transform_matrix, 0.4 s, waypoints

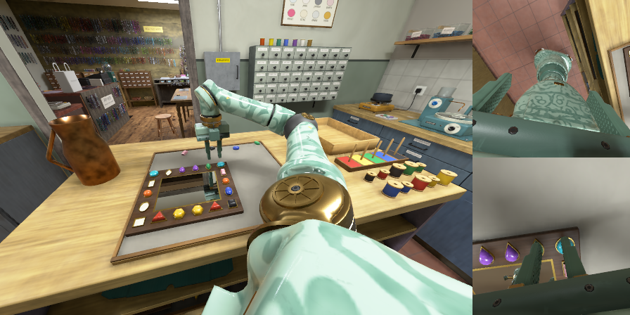R 360 -521 1126, 0 0 -100, -76 -65 0, 29. L 337 90 1392, 0 0 -100, 0 -100 0, 110. Base. Head -68 32. Camera 90 -83 1427, 33 -79 -52, -92 -38 0
right matrix: 0.649 -0.761 0.003 0.360 -0.761 -0.649 0.002 -0.521 0.000 -0.004 -1.000 1.126; gripper: 0.029
left matrix: 1.000 0.002 -0.002 0.337 0.002 -1.000 -0.002 0.090 -0.002 0.001 -1.000 1.392; gripper: 0.110
base: 0.000 0.000 0.000
head: -1.179 0.550

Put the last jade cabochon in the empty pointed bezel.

right matrix: 0.870 -0.493 0.005 0.305 -0.493 -0.870 -0.003 -0.667 0.006 0.000 -1.000 1.128
left matrix: 1.000 0.002 -0.001 0.337 0.002 -1.000 -0.001 0.090 -0.001 0.001 -1.000 1.392
head: -1.177 0.550
